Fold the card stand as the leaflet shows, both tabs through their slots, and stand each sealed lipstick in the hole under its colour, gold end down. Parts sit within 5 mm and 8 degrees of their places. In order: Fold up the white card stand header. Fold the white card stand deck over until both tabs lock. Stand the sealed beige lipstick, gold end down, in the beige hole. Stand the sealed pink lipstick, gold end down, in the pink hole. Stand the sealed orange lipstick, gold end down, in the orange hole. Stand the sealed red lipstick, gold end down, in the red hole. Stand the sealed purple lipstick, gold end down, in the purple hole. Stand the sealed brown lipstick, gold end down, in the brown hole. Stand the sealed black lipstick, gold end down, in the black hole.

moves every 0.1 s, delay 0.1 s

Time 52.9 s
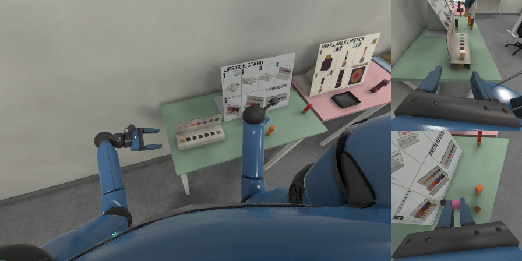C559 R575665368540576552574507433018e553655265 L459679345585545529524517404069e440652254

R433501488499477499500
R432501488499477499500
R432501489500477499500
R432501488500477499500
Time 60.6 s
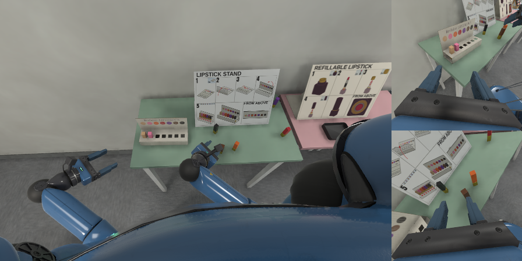C559 R523672332542563565571522433045e564654253 L411671318559545567568518429069e444655236

B493456520
B493460518
B494465516
B495470514
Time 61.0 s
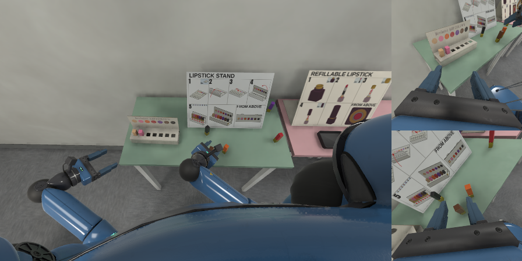C559 R523672332542563565571522433045e565654253 L411671317559545567568518429069e444655236

B495475512
B496480509
B497486506
B499492503
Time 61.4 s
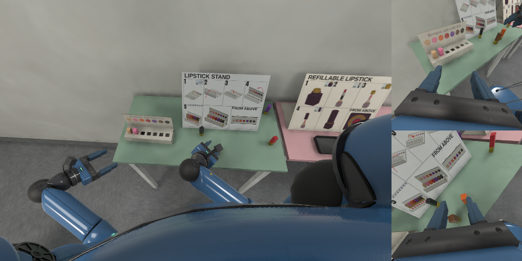C559 R523672332542563565571522433045e564654253 L411671317559545567568518429069e444655236

hold
hold
hold
hold
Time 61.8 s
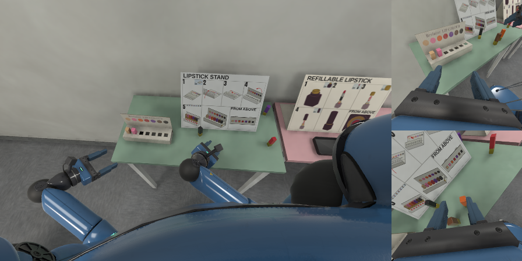C559 R523672332542563565571522433045e565654253 L412671317559545567568518429069e444655235

hold
hold
R503503496493496498500
R505507493487492496500
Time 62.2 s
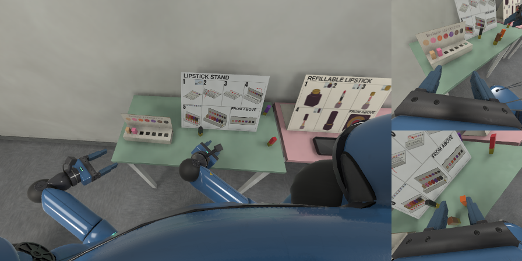C559 R523672332542563565571522433045e565654253 L412671318559545567568518429069e444655236

R505511493484491495500
R503512494485491495500
R501508497491494497500
R501503499
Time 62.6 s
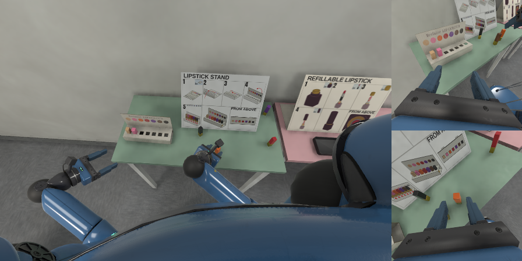C559 R526677329539574555581501441045e565654251 L412671318559545567568518429069e444655236

hold
R500500500500500500500
hold
R502505504500501500500
R505510509500503500495
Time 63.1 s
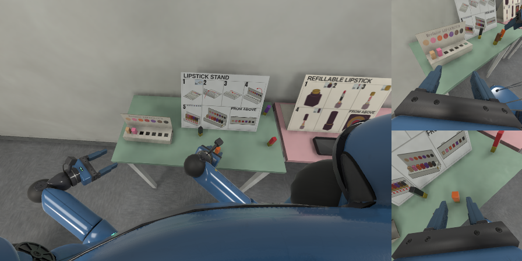C559 R526678329539574554581500441045e565654251 L412671317559545567568518429069e444655236

R508515513500504500500
R510519514500503500489
R509517512500502500500
R507512508
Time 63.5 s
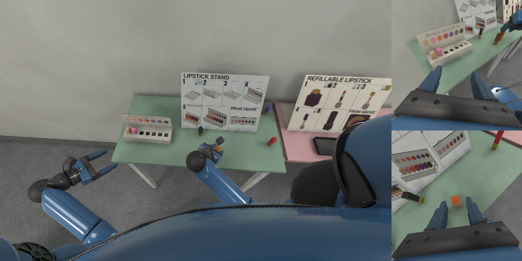C559 R529684334542574552578500438038e563654251 L412671317559545567568518429069e444655236

R504506504
hold
hold
R500500500500500500478
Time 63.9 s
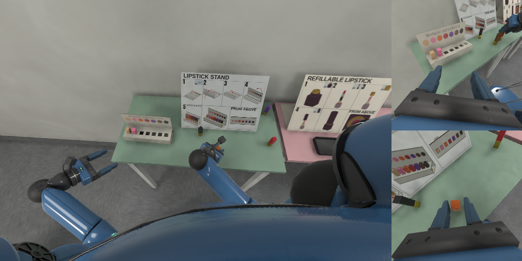C559 R531688336542574552578500437034e563654250 L412671317559545567568518429069e444655236

hold
hold
hold
hold
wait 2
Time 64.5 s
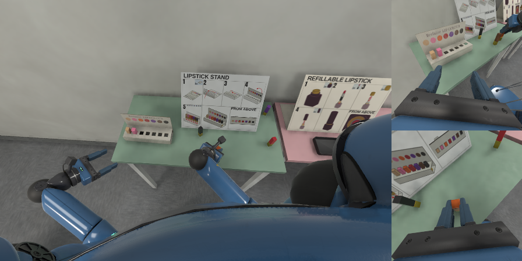C559 R531688336542574552578500437018e563654250 L412671317559545567568518429069e444655236

hold
R500499500500500500492
hold
R500500500
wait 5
R499499500
hold
hold
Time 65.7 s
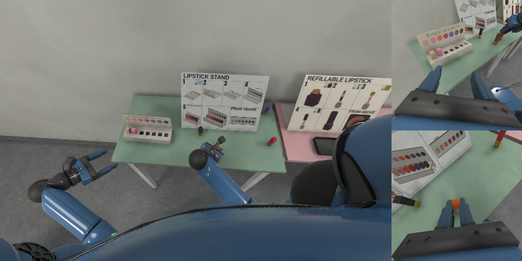C559 R531688336542574552578500437018e563654250 L412671317559545567568518429069e444655236

hold
R501492500
R499482500501499500500
R490467504506495501500
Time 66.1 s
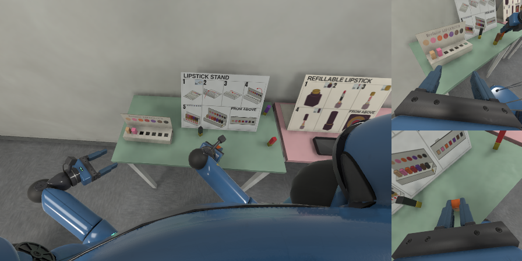C559 R531685336542574552578500437018e563654251 L412671317559545567568518429069e444655236

R480456508512490501500
R465458512515485502500
R451465516516482502500
R442479517512483502500
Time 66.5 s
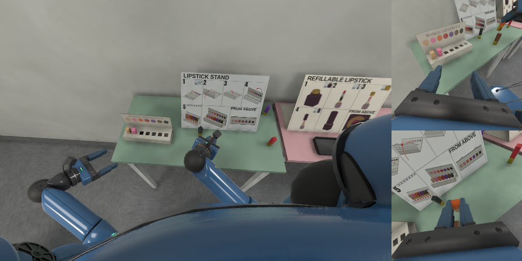C559 R519668340529564571587512453018e563654252 L412671318559545567568518429069e444655236

R438493517507485502500
R436499517503488502500
R436501516500490502500
R437501515497492502500
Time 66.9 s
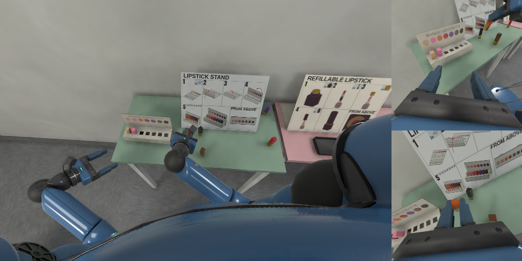C559 R491664347513557581594518473018e552655260 L412671317559545567568518429069e444655235

R438501515495493501500
R438501514494494500500
R438502514493495499500
R439502514492496497500
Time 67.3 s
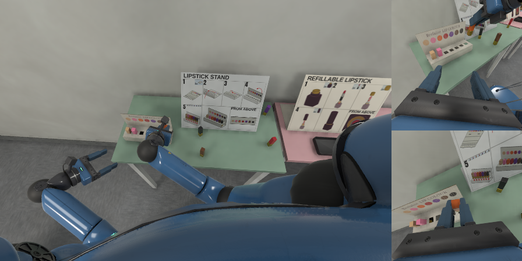C559 R464665354505563578597517480018e532652271 L412671318559545567568518429069e444655236

R440503514491496496500
R445509512491494494500
R453515510492493493500
R467516507494495494500
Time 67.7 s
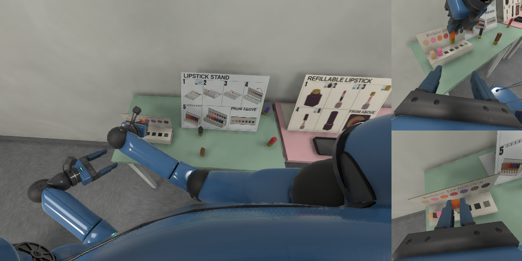C559 R439668359506572570599506486018e509640282 L412671317559545567568518429069e445655235

R481512504496497496500
R492507501498498498500
hold
hold
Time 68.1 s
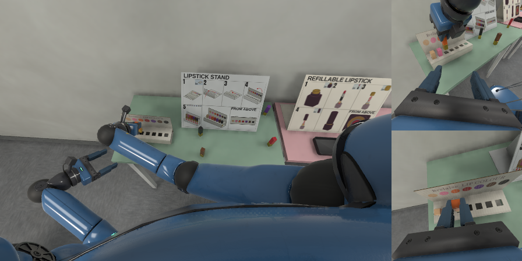C559 R431672361507574567600500490018e499632287 L412671317559545567568518429069e444655235

hold
R501505500
R500509500500499500500
R500510500
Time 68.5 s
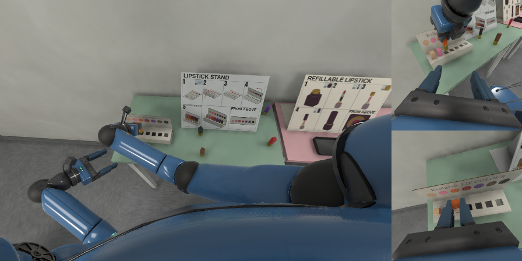C559 R431674361507574566600500490018e499633287 L412671317559545567568518429069e444655236

R500509500
R500508499
R500506499
R500504500
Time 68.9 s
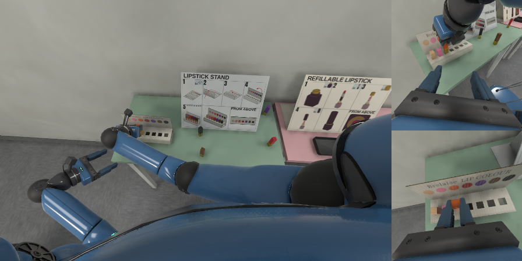C559 R431678361506574567600500491018e499633286 L412671317559545567568518429069e444655236

hold
hold
hold
R500503499
R500508499
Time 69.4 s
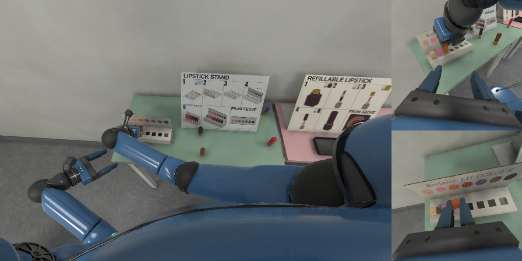C559 R431678361506574567600500491018e499633286 L412671317559545567568518429069e444655236

R500514500
R500517500
R500515500
R500510500500500500510
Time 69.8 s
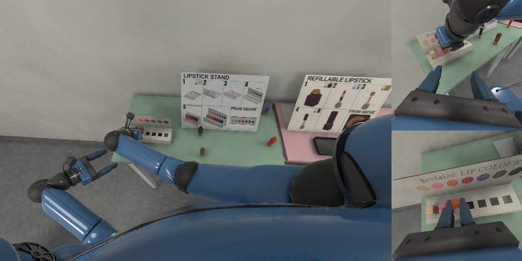C559 R431684361506574567600500491018e499633287 L412671317559545567568518429069e444655236

R500505500500500500506
hold
hold
hold
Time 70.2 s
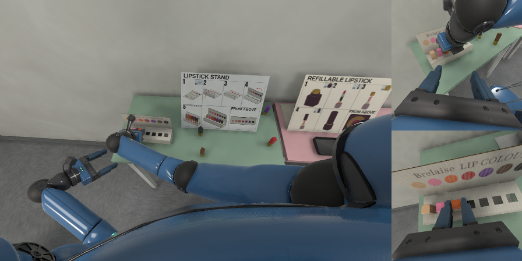C559 R431687361506574567600500491028e498632287 L412671317559545567568518429069e444655236

hold
hold
hold
R500493495
R501485489
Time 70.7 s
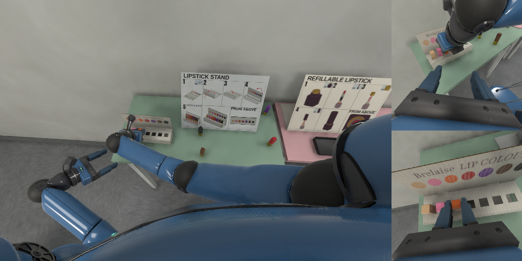C559 R431687361506574566600500491024e499633286 L412671317559545567568518429069e444655236

R504477483500501500500
R511472480499503501500
R532476486499507502500
R553485494498512502504
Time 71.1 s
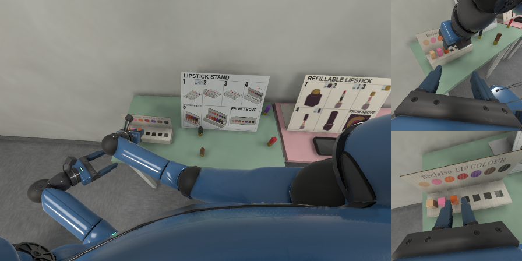C559 R433678354507575566599501489024e502636283 L412671317559545567568518429069e444655236

R564492498498514501500
R566497499500515499506
R567500499500515499500
R566500498500514499500
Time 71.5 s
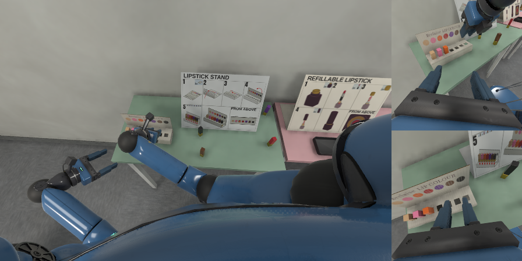C559 R459673352517576562595502470030e517646279 L412671317559545567568518429069e444655235

R566500497500514499500
R567500497500514499503
R567500497500514499500
R566500498500514499500
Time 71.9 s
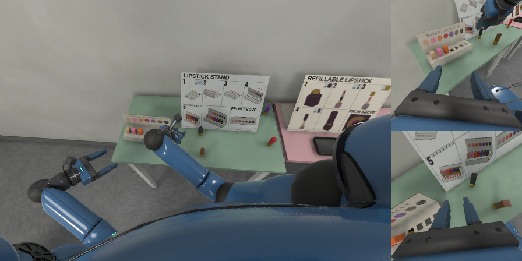C559 R488673351530577557587502452033e533652274 L412671318559545567568518429069e444655236

R566500498500514499500
R566500497500514499504
R566500496500514499500
R566500496500514499500
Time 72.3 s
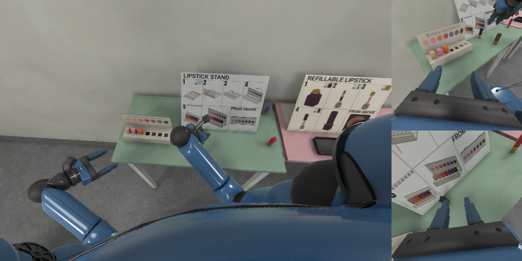C559 R517673350541577550576502435037e546654267 L412671317559545567568518429069e444655236

R566500497500514499500
R565500497500514499504
R565500497500514499500
R565500496500514499500
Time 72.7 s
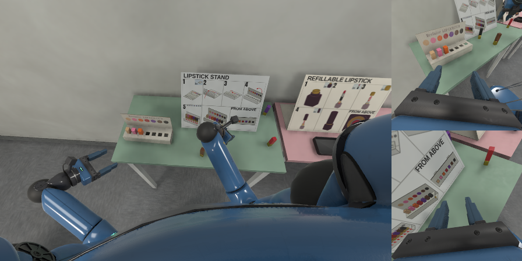C559 R546673349550577540561502420041e553655260 L412671317559545567568518429069e444655236

R565500496500514499500
R565502496500514498504
R561506497500513497500
R554509497500510497500
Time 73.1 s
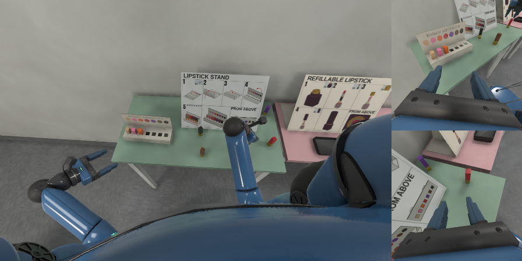C559 R574674348558577528543501410045e553655257 L412671317559545567568518429069e444655236

R540508498500507498500
R525506499500504498500
R512503500
R503501499500501499500
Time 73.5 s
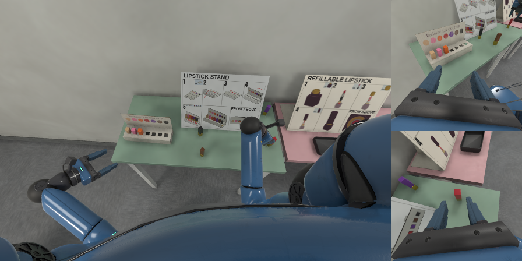C559 R592677347563575521532500405045e552655258 L412671317559545567568518429069e444655236

hold
R500500500
R501501501
R505505502501502500500
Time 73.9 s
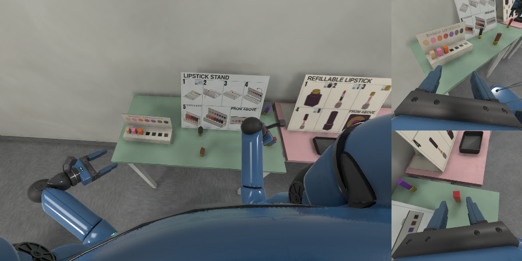C559 R593677347563575521532499405045e553655258 L412671318559545567568518429069e444655236

R510511502501505500495
R515516503500505500500
R517519504500504500489
R515516504500503500500
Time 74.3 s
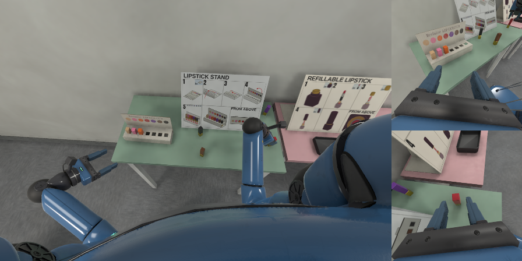C559 R597682348564574518527500404040e553655260 L412671318559545567568518429069e444655236

R510512502
R505506501
hold
hold
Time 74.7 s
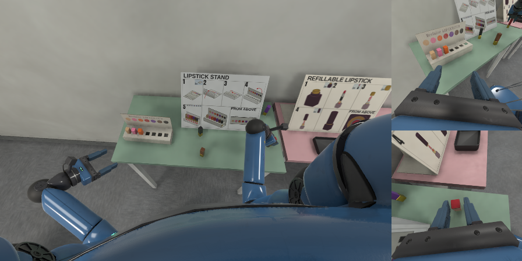C559 R602688349565574516524500403034e553655261 L412671317559545567568518429069e444655235

R500500499500500500478
hold
hold
hold
hold
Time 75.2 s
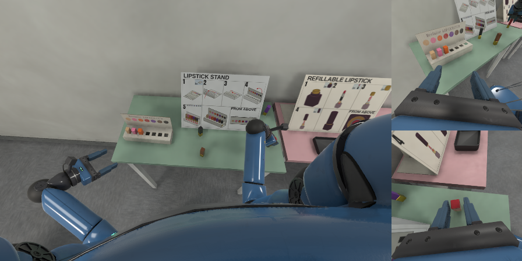C559 R602688349565574516524500403027e553655261 L412671317559545567568518429069e444655236

hold
hold
R500500500500500500493
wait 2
R500491500
R499481501
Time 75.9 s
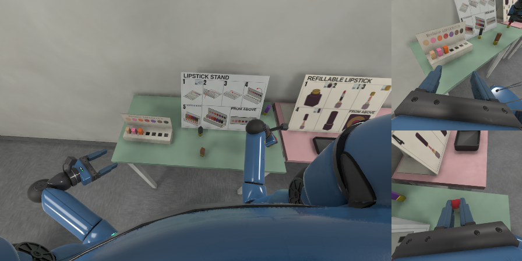C559 R602686349565574516524500403018e553655261 L412671317559545567568518429069e444655236

R490468501502500501500
R479458502504499503500
R464460504504496504500
R451469505504493503500
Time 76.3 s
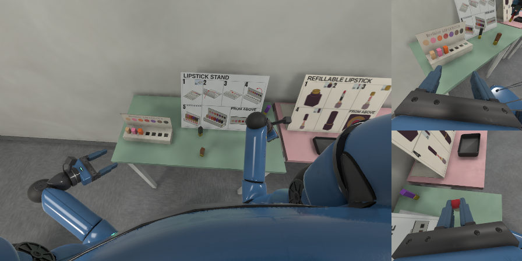C559 R595672350562576520526505403018e553655262 L412671317559545567568518429069e444655236

R442482505502490502500
R437494505500487501500
R436500506500485500500
R436501506500485500500
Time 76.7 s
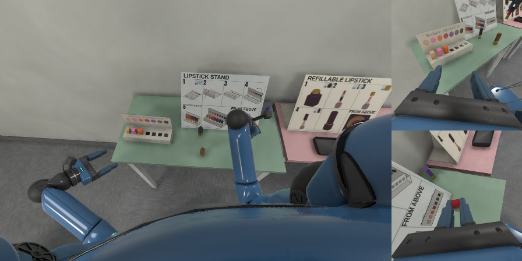C559 R569665352557576532541507409018e552655263 L412671318559545567568518429069e444655236

R435501506499485500500
R434501506499485500500
R434501506499485500500
R435500506499484500500
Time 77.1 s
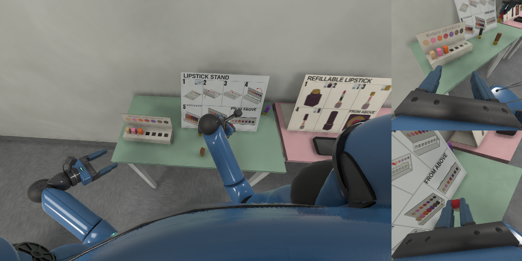C559 R540666354549575543561506421018e550655265 L412671318559545567568518429069e444655236

R434500505500484500500
R434501505500485500500
R434501505499485500500
R434500505499485500500
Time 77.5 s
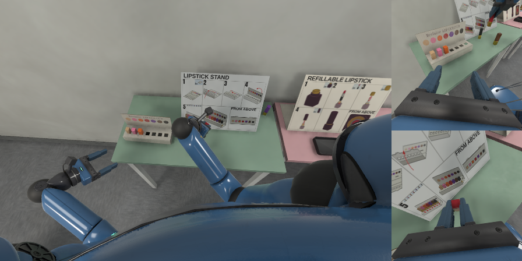C559 R512666356539575553577505436018e542654272 L412671318559545567568518429069e444655236

R433500505499484500500
R433500504499484500500
R433500504500484500500
R434501504500485500500
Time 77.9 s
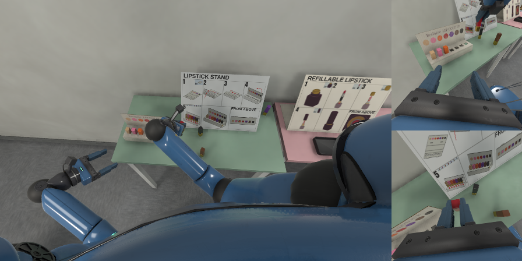C559 R483666358527576560590503456018e529650278 L412671317559545567568518429069e444655235

R434501504499485500500
R434501504500484500500
R438507504500484499500
R446514503501485498500
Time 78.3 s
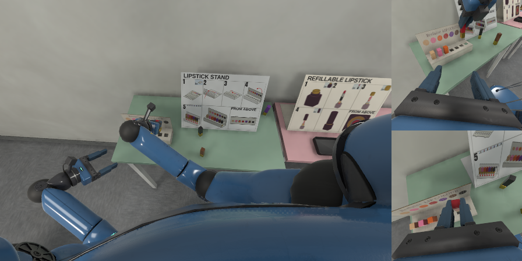C559 R454666360514575564597502477018e515644283 L412671317559545567568518429069e444655236

R462515502501489499500
R478512500501493499500
R490506500501496500500
R497502500
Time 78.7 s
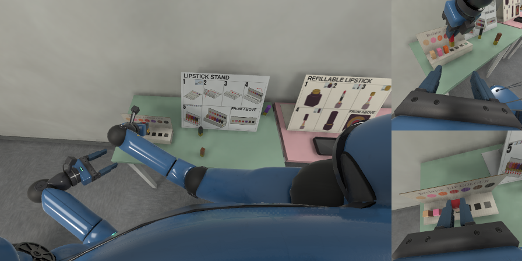C559 R440672360506574567600500491018e507638284 L412671317559545567568518429069e444655236

hold
hold
R500504500
R500509500
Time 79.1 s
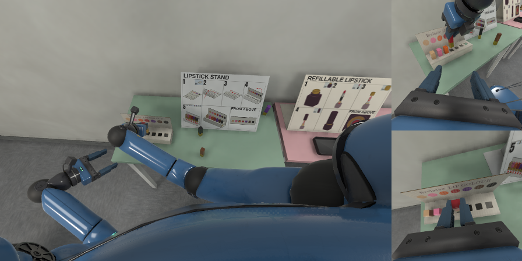C559 R439673360506574567600500492018e506639284 L412671317559545567568518429069e444655236

R500510499
R500510499
R500509499
R500506500
